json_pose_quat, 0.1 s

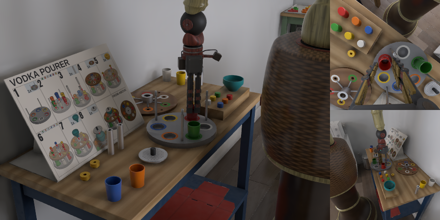R 442 -52 892, -1 0 -100, -47 88 1, 46. Camera 37 1176 1448, 35 -84 -41, -93 -38 -1
{"arm": {"position": [0.442, -0.052, 0.892], "rotation": [0.003, 0.241, -0.971, -0.002], "gripper": 0.046}}

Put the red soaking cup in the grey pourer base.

{"arm": {"position": [0.442, -0.052, 0.896], "rotation": [0.002, 0.241, -0.971, -0.002], "gripper": 0.055}}
